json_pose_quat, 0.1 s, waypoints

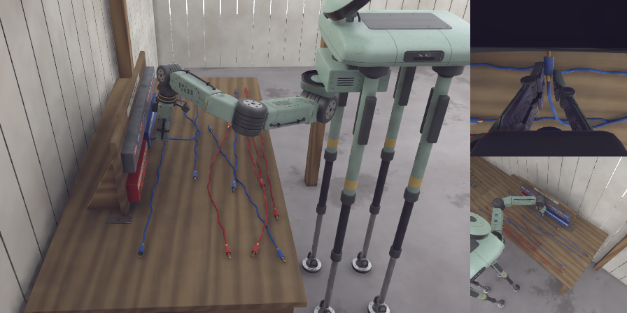R 784 -24 67, 18 0 -98, 0 -100 0, 12. Base. Camera 605 1427 938, -5 -83 -56, -100 5 1
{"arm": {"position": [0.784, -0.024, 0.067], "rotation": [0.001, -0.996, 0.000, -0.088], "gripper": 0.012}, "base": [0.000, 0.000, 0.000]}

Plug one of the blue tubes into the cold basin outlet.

{"arm": {"position": [0.794, -0.023, 0.067], "rotation": [0.001, -0.996, 0.000, -0.089], "gripper": 0.000}, "base": [0.000, 0.000, -0.001]}
